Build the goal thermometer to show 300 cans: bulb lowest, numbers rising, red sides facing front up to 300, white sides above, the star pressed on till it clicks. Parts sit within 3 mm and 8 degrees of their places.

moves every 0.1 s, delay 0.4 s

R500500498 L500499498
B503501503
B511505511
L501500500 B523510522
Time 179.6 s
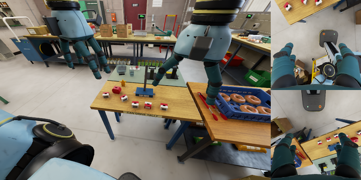C541 R529537302500600500415500552112t519434631i519566631m481566631r481434631e574500243 L461532321500600500586500448112t519566631i519434631m481434631r481566631e405504276

B534516533
R501501506 B543521542
B549524549
B554526554
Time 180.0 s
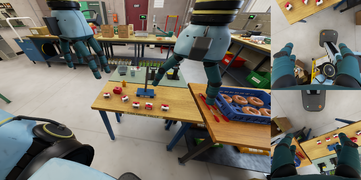C541 R529536302500600500414500552112t519434631i519566631m481566631r481434631e574500243 L461532322500600500586500448112t519566631i519434631m481434631r481566631e405504278

B556528556
B556528556
B552526553
B547523548
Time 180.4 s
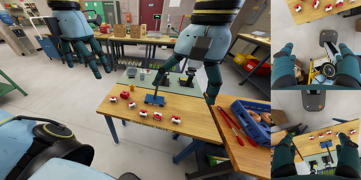C541 R529537302500600500414500552112t519434631i519566631m481566631r481434631e574500238 L461532321500600500586500448112t519566631i519434631m481434631r481566631e405503275

B540520540
B532515531
B521509521
B509504510
